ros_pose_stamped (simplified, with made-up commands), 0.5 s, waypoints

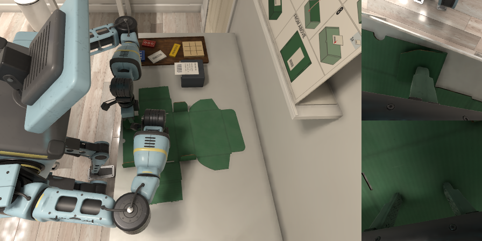R 473 -26 15, 0 0 -100, -2 100 0, 76. L 358 91 24, 1 -11 -99, -7 99 -11, 0. Base. Camera 507 -408 898, 7 48 -87, 100 -9 3
right_pose: {position: {x: 0.4730, y: -0.0261, z: 0.0148}, orientation: {x: -0.009, y: 1.000, z: 0.000, w: 0.002}}
right_gripper: {position: 0.0760}
left_pose: {position: {x: 0.3579, y: 0.0914, z: 0.0237}, orientation: {x: -0.033, y: 0.998, z: -0.054, w: 0.002}}
left_gripper: {position: 0.0000}
base: {forward: 0.0000, left: 0.0000, turn_left: 0.000}

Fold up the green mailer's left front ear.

right_pose: {position: {x: 0.4725, y: -0.0253, z: 0.0029}, orientation: {x: -0.010, y: 1.000, z: 0.001, w: -0.001}}
right_gripper: {position: 0.0761}
left_pose: {position: {x: 0.3582, y: 0.0944, z: 0.0755}, orientation: {x: -0.209, y: 0.977, z: -0.044, w: -0.001}}
